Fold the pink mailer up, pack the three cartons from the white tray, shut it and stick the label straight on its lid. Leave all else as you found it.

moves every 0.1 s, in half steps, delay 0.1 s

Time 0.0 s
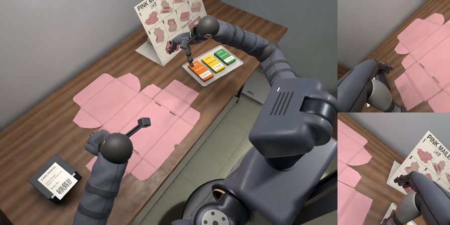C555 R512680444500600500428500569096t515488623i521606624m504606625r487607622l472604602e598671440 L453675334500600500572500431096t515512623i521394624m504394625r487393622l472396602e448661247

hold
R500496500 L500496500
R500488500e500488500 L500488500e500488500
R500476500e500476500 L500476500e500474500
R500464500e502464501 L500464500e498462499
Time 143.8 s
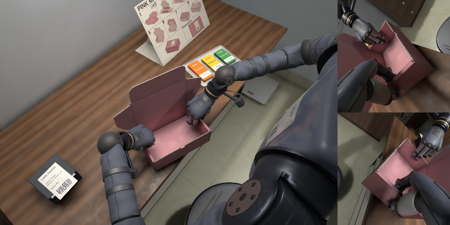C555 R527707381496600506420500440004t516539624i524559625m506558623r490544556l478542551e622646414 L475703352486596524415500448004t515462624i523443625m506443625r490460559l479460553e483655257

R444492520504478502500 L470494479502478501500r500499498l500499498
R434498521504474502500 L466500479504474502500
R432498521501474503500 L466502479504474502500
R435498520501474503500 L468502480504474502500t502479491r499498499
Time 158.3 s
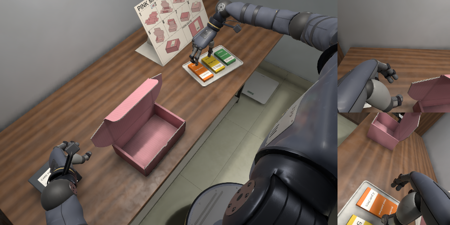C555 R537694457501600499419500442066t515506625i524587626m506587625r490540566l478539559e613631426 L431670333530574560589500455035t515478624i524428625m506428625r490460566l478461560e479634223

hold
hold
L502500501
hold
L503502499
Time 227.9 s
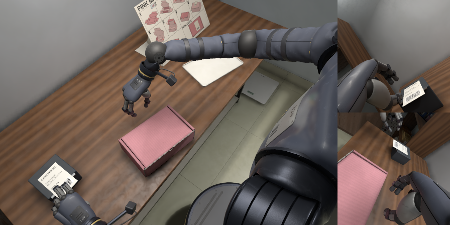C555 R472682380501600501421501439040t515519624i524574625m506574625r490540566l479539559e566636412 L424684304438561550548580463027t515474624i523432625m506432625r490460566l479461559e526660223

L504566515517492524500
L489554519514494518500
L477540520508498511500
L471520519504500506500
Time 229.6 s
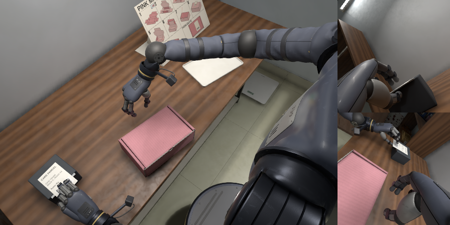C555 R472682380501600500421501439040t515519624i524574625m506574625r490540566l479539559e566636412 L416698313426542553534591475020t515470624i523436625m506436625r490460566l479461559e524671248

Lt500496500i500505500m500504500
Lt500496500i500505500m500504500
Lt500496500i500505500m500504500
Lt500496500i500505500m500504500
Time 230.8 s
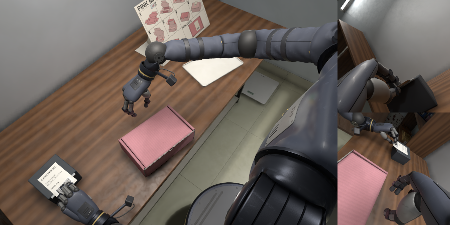C555 R472682380501600500421501439040t515519624i524574625m506574625r490540566l479539559e566636412 L416698313426542553534591476000t516460624i525448626m506448625r490460565l479461558e524671248

Lt506460474m500519488r500500497l500500498
Lt506461475i492523488r500500497l500500498
Lr500500497l500500498
L502504501r500500497l500499498
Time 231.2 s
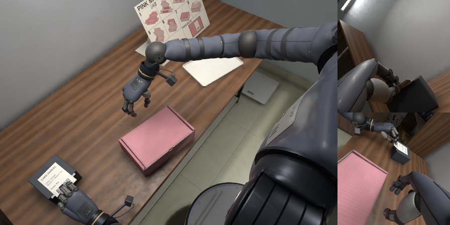C555 R472682380501600500421501439040t515519624i524574625m506574625r490540566l479539559e566636412 L416697313426541553534591476000t516458623i524449625m506448624r490460561l479460555e524671248

L500490500
L499472502r500499498l500499498
L495454506
L492442507
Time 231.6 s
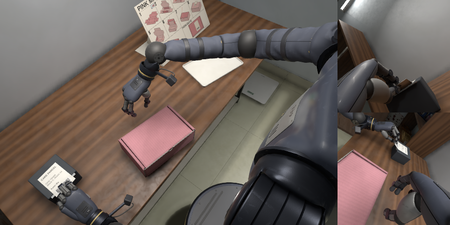C555 R472682380501600500421501439040t515519624i524574625m506574625r490540566l479539559e566636412 L415695313426542553534591476000t516458623i524449625m506449624r491460558l479459553e524670247

L490430506r499499499l500499498
L496422505
L528424498
L563438493500502500500i492523487r500499499
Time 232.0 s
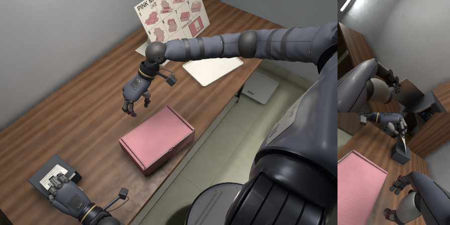C555 R472682380501600500421501439040t515519624i524574625m506574625r490540566l479539559e566636412 L414681314426542553534591475000t516458623i524449625m506449624r490459557l478458551e524669244

L588462511500506500500
R503498499 L595486537500508500500
L594500554500510500500
L591504560498510499500
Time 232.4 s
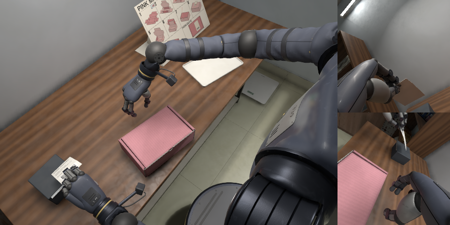C555 R472682380501600501421501439040t515519624i524574625m506574625r490540566l479539559e566636412 L430672317428543555534590474000t516458623i525449625m506449624r490458556l478458551e537669239

L592504558499510497500
L595504557499510497500
L595504557498510499500
L592506558498510499500
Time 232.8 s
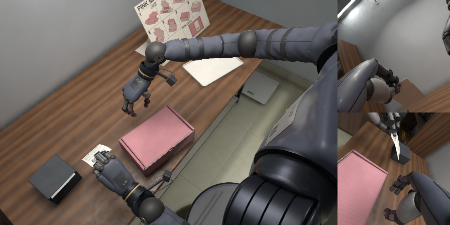C555 R472682380501600500421501439040t515519624i524574625m506574625r490540566l479539559e566636412 L450673330433545559533590471000t516458623i525449625m506449624r490458556l478458551e550668243

L592506558501510498500
L592504558501510498500
L593504556498510499500e545488513
L593504556498510499500e536488508
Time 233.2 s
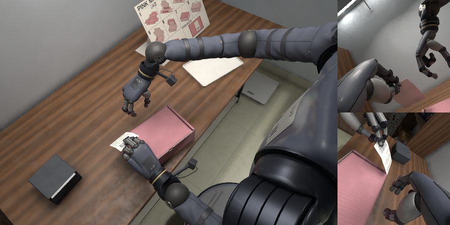C555 R472682380501600500421501439040t515519624i524574625m506574625r490540566l479539559e566636412 L468674341436545563532589468000t516458623i525449625m506449624r490458556l478458551e562666247

L593504556498510499500e530488506
L585504554499510497500e525490508
L552502534e512496503
L519500511
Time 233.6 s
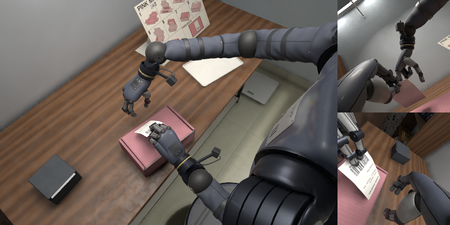C555 R472682380501600500421501439040t515519624i524574625m506574625r490540566l479539559e566636412 L488675353441547566531588465000t516458623i525449625m506449624r490458556l478458551e570663250

Li492524486m498518489r500499500
hold
hold
hold
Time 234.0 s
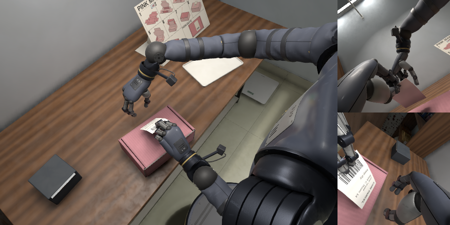C555 R472682380501600500421501439040t515519624i524574625m506574625r490540566l479539559e566636412 L492675356443547567531588464000t516458623i524449625m506448624r490457556l478458551e570663250

R517518484 L499524506500498500500
R528534469e521516502 L499544511e488508512
R523528476 L505548503500498500500e483508498
L511542490e484504483
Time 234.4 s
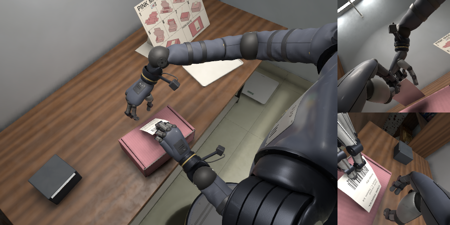C555 R475685377501600501421501439040t515519624i524574625m506574625r490540566l479539559e569638412 L492679357442547567531588465000t516458623i524449625m506448624r490457556l478458551e569664251

L512538484e484502479
L510532485e483502481
L506520492e488500488
R500500500 Le495500496
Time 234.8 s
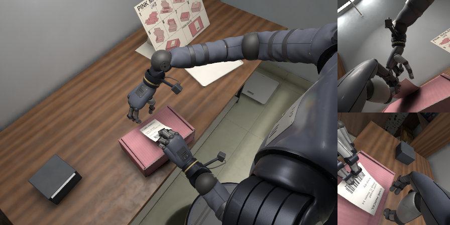C555 R476687376501600500421501439040t515519624i524574625m506574625r490540566l479539559e569639412 L494687355442547566531588465000t516458623i524449625m506448624r490457556l478458551e566665247

hold
hold
hold
hold
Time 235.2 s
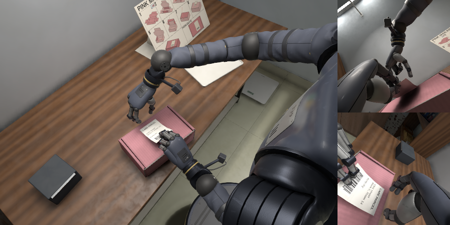C555 R476687376501600500421501439040t515519624i524574625m506574625r490540566l479539559e569639412 L495688354442547566531588465000t516458623i524449625m506448624r490457556l478458551e565665246

hold
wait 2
R521508493504498495500 L501506498
R541518484506498492500 L501514498t505462476
R552522481506500492500 L501516498
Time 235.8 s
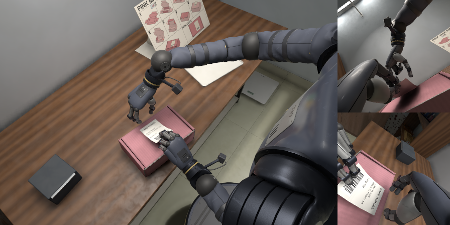C555 R477687375502600502421503439040t515519624i524574625m506574625r490540566l479539559e570639412 L495689354442547566531588465000t516458623i524449625m506448624r490457556l478458551e565665246

R549520481506500492500 L501514498
R535520488503500493500 L501508498
R518520491502500496500
R509520495
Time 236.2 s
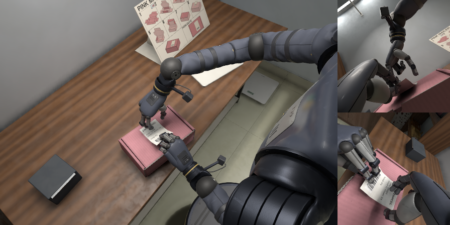C555 R487692372507600506421509439040t515519624i524574625m506574625r490540566l479539559e575641413 L495692354442547566531588465000t516458623i524449625m506448624r490457556l478458551e564665246

R504520497
R501520498
R503524499
R504522500
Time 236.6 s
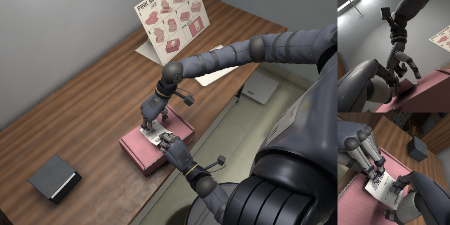C555 R488695371507600506421509439039t515519624i524572625m506574625r490540566l479539559e576642412 L495692354442547566531588465000t516458623i524449625m506448624r490457556l478458551e564665247

Ri500504502
R507520503i500505502m500501501
Ri500506502
Ri501507502 L500500500
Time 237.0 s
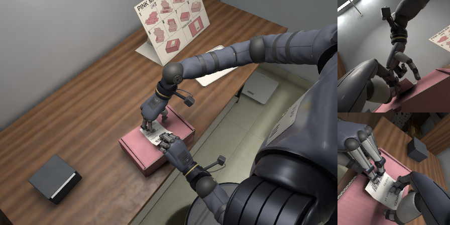C555 R488695370506600505421508439038t515519624i523570624m506574625r490540566l479539559e576643412 L495692354442547566531588465000t516458623i524449625m506449624r490457556l478458551e564665247

Ri501508502
Rm501501501
Ri501509502
Lt504467481i494521489m498516491
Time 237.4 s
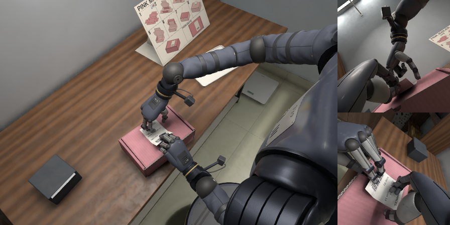C555 R488695371506600505421508439039t515519624i523571625m506574625r490540566l479539559e576643412 L495692354442547566531588465000t516458623i524449625m506449624r490457556l478458551e564665247

Ri501510501 Lt501485494i497509496m499507496
Rm500501500 Lt500501500i500499500m500499500
Ri500511501 Lt500502500i501498500m500498500
Lt500503500i501497500m500497500
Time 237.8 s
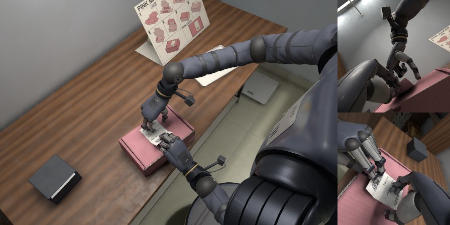C555 R488695371506600505421508439039t515519624i524572625m507575625r490540566l479539559e576643412 L495692354442547566531588465000t515459623i523449625m506448625r490457556l478458551e564665247

Ri500512502 Lt501502499i500496500m500496500
R504520502i501512501m500500501 Lt500506500i500491500m500492500r500502503l500501503
L498500499t500505499r500503504
Ri501512501 Lt500505500i500494500m500495501r500502506l501502506
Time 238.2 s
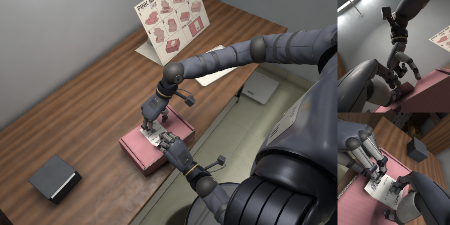C555 R488695371506600505421508439040t515519624i523572625m506575625r490540566l479539559e577643412 L495692354442547566531588465008t515466624i524444625m506443625r490457557l478458551e564665247

Ri501512501 Ll500501503
Rm500499501
L501500498r500500502l500500502
L503498495r500500502
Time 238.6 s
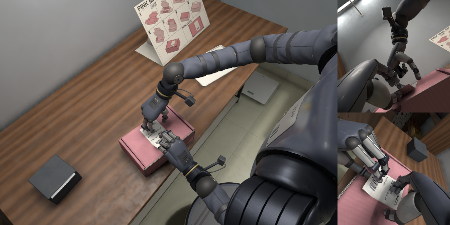C555 R488695371506600505421508439040t515519624i524574625m506575625r490540566l479539559e576643412 L495692354442547566531588465019t515472624i524438625m506438625r490459562l478460556e564665247

Ri501512501 L505498494r500500502
Rm500499502 L506498492t500497500r500500502l500500502
L507498490t500496499
Ri501512501 L507496490t500495499
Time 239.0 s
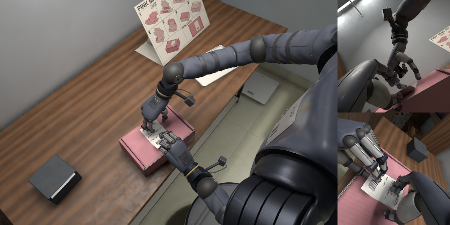C555 R488695371506600505421508439040t515519624i524574625m507575625r490540566l479539559e576643412 L496692353442547566531588465021t515474625i524438625m506438625r490460565l478460558e564665246

L514496485t500495499l501501501
Rm499501501 L519494478t500494499
Ri500507500 L526492470t500494498
Ri499505500m499503501 L529490467t501493498
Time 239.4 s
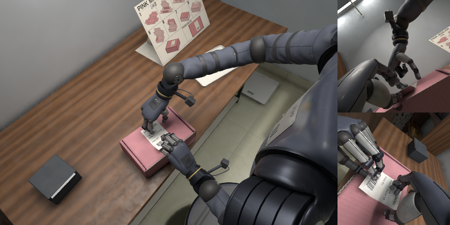C555 R488695370506600504422507438041t515519624i525578626m507572626r490540566l479539559e577643412 L497692351442547566531588465020t515473625i524438625m506438625r490460566l478461560e566664243

Ri498502500 L524494474t500496499
Ri499500501m500503501 Lt500500501
Ri499498501m500503501 L496502503
Ri499496501 Lt500501500
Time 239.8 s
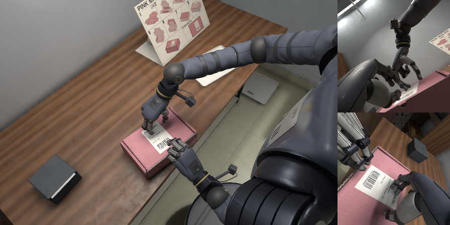C555 R488695370505600505422507438043t515519624i524582626m506573626r490540566l479539559e577643412 L502690345442547566531588465014t515467624i524438625m506438625r490460566l479461560e569660239

Ri499496500m500504500 Lt500501500
Ri498495500m501504500
Ri498493500 L496502503
Ri498492500 L496502505
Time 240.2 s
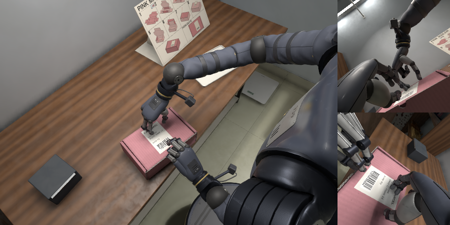C555 R488695370505600504422507438044t515519624i525580626m506575625r490540566l479539559e576643412 L502690346442547566531588465015t515468624i524438625m506438625r490460566l479461560e569660239

Ri498492499 L496502505
Ri498491499
Ri498490499m500501501
Ri499491499
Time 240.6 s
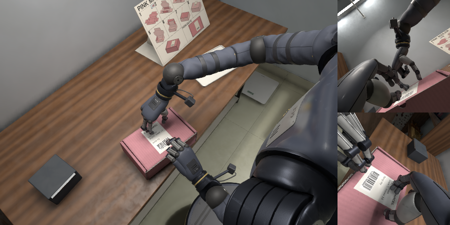C555 R488695370505600504422507438043t515519624i524578626m507576625r490540566l479539559e576643412 L502690346442547566531588465016t515469624i524438625m506438625r490460566l479461560e569661239

Ri499491499m500500501 L487500496496498498500
Rm499500501 L454500480492496494500
Ri501503501m499499502 L428498465489496490500
Ri501505501m499498502 L417496460488496488500
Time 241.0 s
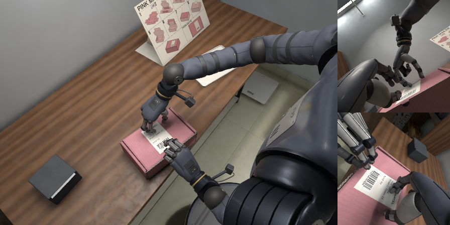C555 R488695370505600505422507438039t515519624i522568625m507577624r490540566l479539559e576643412 L498690344442550564533587463016t515469624i524438625m506438625r490460566l479461560e568660238

L421500462486496487500
Ri501505500m499498502 L432510471486496489500
Ri501505500m499498502 L448522484487498489500
Ri501505500m499497502 L467536500489498490500
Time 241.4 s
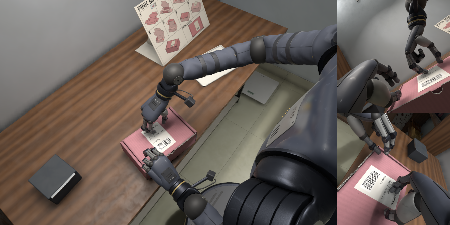C555 R488695370505600505422507438040t515519624i523571625m507576625r490540566l479539559e576643412 L482691335445560558542580456016t515469624i524438625m506438625r490460566l479461560e563661236

R508518506 L483540507491498491500
R516514499503504493500 L496526509494500495500
R524510487i500499500m499497502 Lt499508502
R531510473 Lt500512503
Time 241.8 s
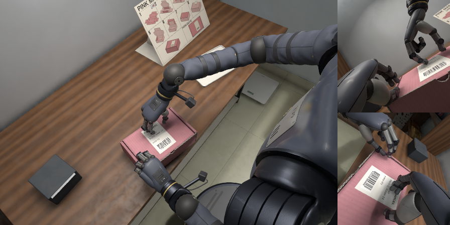C555 R488695369505600506421508439042t515519624i524576625m506575625r490540566l479539559e577643412 L477696335448566554546575453007t516460622i524438625m506438625r490460566l479461560e561663238

R534510463 Lt500514504
R535510459i500499500 Lt500517504
R535510459499500497500m501504501 Lt501518505
R534510461m501505501 Lt501520505
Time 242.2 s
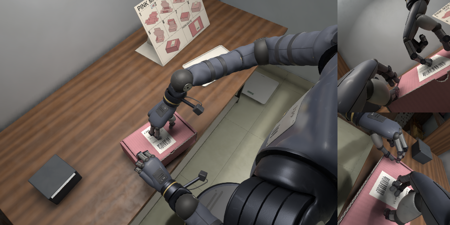C555 R495695362507600507421510440038t515519624i524575625m505570626r490540566l479539559e580645412 L478696335448567554546575452006t515459622i524438625m506438625r490460566l479461560e561663238

R527510462498500499500m501506501 Lt501521505
R507510463493500505500m502506501 L499516502t501522504
R486508473489500510500m502507501 Lt501524504
R468508493489500510500 Lt501525504
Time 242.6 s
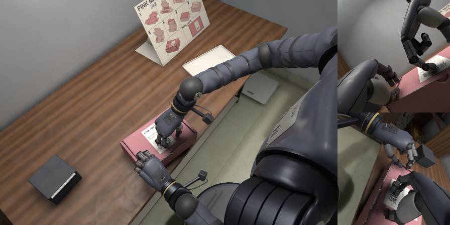C555 R500695355506600506420508440039t515519624i524574625m505571625r490540566l479539559e583648410 L477696335448566554546575452008t515461623i524438625m506438625r490460566l479461560e561663238

R457506515492500507500m501507502 Lt501527504
R455506534 Lt501528503
R455506547499500502500t499501500 Lt500529503
R457506552t498501500m499503501 Lt500530503
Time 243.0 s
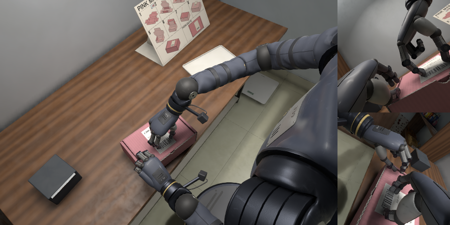C555 R493696355499600499420498440041t516519624i524574625m508576626r490540566l479539559e581648409 L477695335448566554546575453009t516462623i524438625m506438625r490460566l479461560e561663238

R459506553 Lt500530503
R459506553m499501500 Lt500531503
R464498547501500498500t497500500m499500500 Lt500532503
R482474538503500495500m499499500 Lt500533503
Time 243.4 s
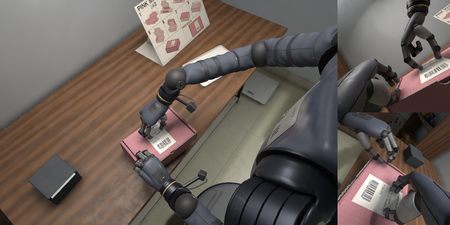C555 R485695365498600498420497440041t516520624i524574625m507578626r490540566l479539559e577645410 L477695335448566554546575453011t516464623i524438625m506438625r490460566l479461560e561663238

R495458524504500495500t499500500m499498500
R499470511504500497500t501500500m500497499 Lt500534502
R498490504 Lt499535502
R497500501
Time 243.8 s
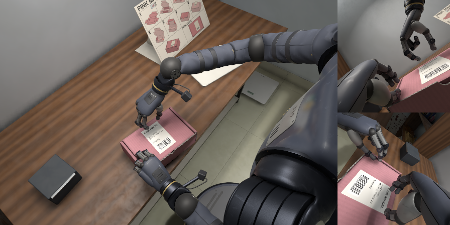C555 R483689371501600501420501440040t514520624i524574625m506576626r490540566l479539559e575641413 L477695336448566554546575453012t516465623i524438625m506438625r490460566l479461560e561663238

Rm500499500 Lt499535502
Lt499536502
hold
R496502500 Lt499537502
R495504502
hold
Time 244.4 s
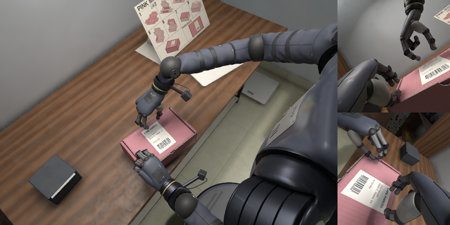C555 R483689371501600501420501440039t515520624i524574625m506574625r490540566l479539559e575641413 L477694336448565555546576453013t515466624i524438625m506438625r490460566l479461560e561663238

Lt500535501
hold
R497500501t500497500i500503500m500503500 Lt500534501
R512490508t500489500i500511500m500511500 L503510499t500533501
R528478516t500489500 L504490495
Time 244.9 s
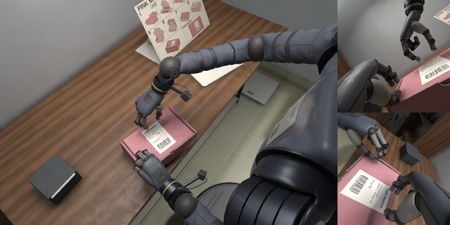C555 R483689371501600501420501440042t515518624i524576625m506576625r490540566l479539559e574641413 L477694336448566555546576453013t515466624i524438625m506438625r490460566l479461560e561663238

R538472523 L509468491
R541472522 L512452484t499523501
R529480514 L509460486t499511500
Lt499485500
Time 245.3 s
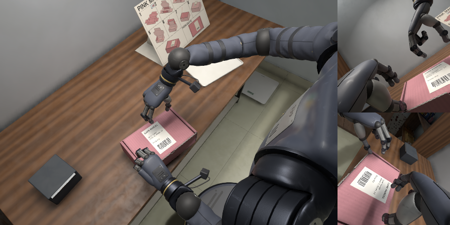C555 R489684375501600501420501440061t515509624i524585625m506585625r490540566l479539559e581639417 L478688334449567553547574452041t515494626i524438625m506438625r490460566l479461560e565661237

Lt500475499
R497502501 Lt500477499
Lt500486499
hold
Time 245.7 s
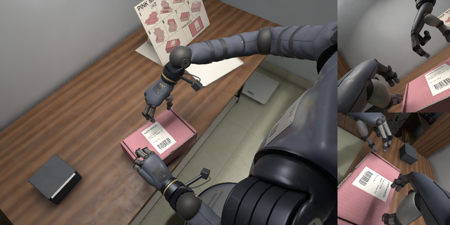C555 R491683376501600501420501440061t515509624i524585625m506585625r490540566l479539559e583639418 L478686333449567554547574452020t515473625i524438625m506438625r490460566l479461560e566661236

R503500499 L503498499
R503498499 L504498497
R502500501
L502500501
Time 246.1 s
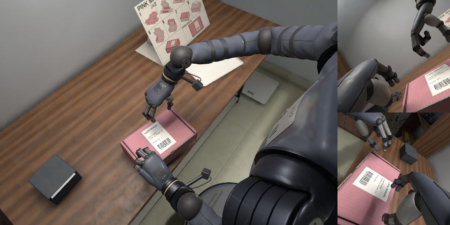C555 R491683376501600501420501440061t515509624i524585625m506585625r490540566l479539559e583639418 L479685333449567554547574452016t515469625i524438625m506438625r490460566l479461560e566661236

L502500501
hold
R505498503 L503496495t500503499i500496500m500496500
R531482515e528484520 L521476470t500512499i500488500m500488500
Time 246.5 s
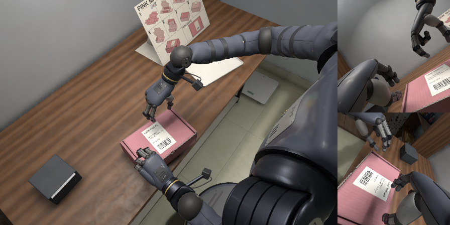C555 R491683376501600501420501440061t515509624i524585625m506585625r490540566l479539559e583639418 L479685333449567554546574452016t515469625i524438625m506438625r490460566l479461560e566660236

R558468528499502502500 L542454445t500520500i500480500m500480500
R576466537498506504500 L555440431t500520500i500481500m500481500
R583476540496512505500 L554442435
R582484542495516506500 L533464460
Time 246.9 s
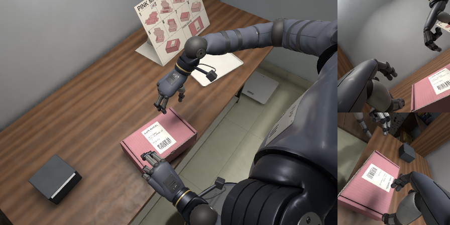C555 R501678381500600500419500441061t515509624i524585625m506585625r490540566l479539559e594635424 L486677323449567554547574452052t515486625i524420625m506420626r490460566l479461560e574651226

R580490541495518506500
R578492540495520506500
R575492538495520506500 L499502502
R549494524
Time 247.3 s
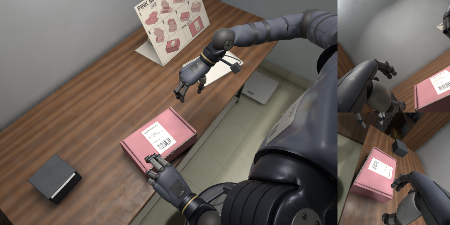C555 R520675391493600497411493454061t515509624i524585625m506585625r490540566l479539559e618629427 L490673318449567554546574452062t515492624i524415625m506415625r490460566l479461560e577645221

R519498507499504502500
R498500499
L496502500
hold
